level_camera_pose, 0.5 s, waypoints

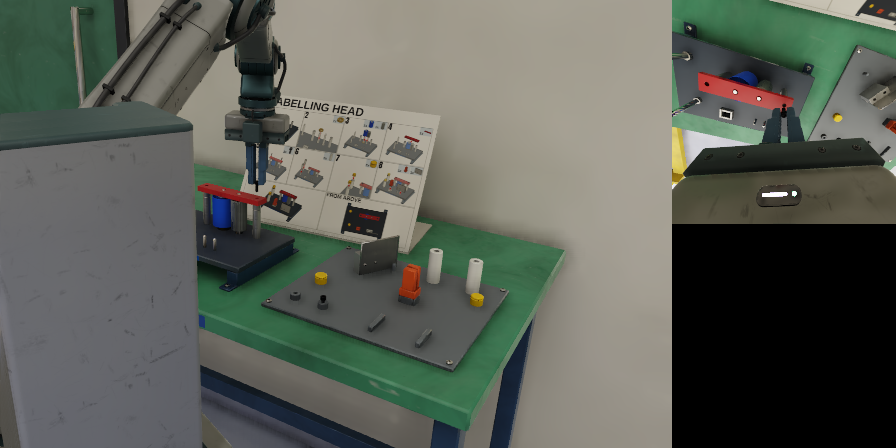R -131 342 1114, 0 100 0, 99 0 -14, 8. Base. Camera 497, 2 36 93, 100 -5 0
R467586529500600500599500486008 B500500500

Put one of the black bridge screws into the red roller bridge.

R467587528500600500599500486000
